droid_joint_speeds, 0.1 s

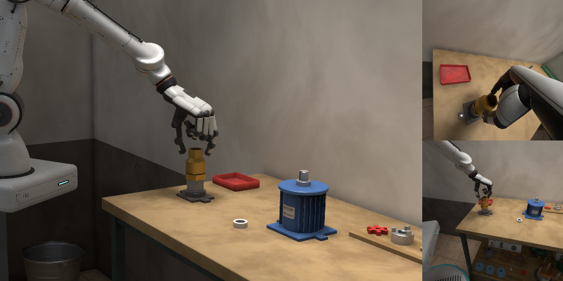R joints -37 3 122 -42 26 44, 514 312 150, 0 1 -100, 96 27 0, 34, tips 22 28 177, 21 105 179, 9 62 105, -14 57 93, -31 56 84. Torso joints 498. Base. Camera 1475 -1476 585, -44 87 -20, 89 46 2

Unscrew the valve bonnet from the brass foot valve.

[-0.18, 0.06, -0.05, -0.63, 0.46, 0.98, 0.75, 0.000, 0.000, 0.000, 0.000, 0.000, 0.000, 0.000, 0.000, 0.000, 0.000, 0.000, 0.000, 0.000, 0.000, 0.000, 0.000, 0.000, 0.000, 0.00]
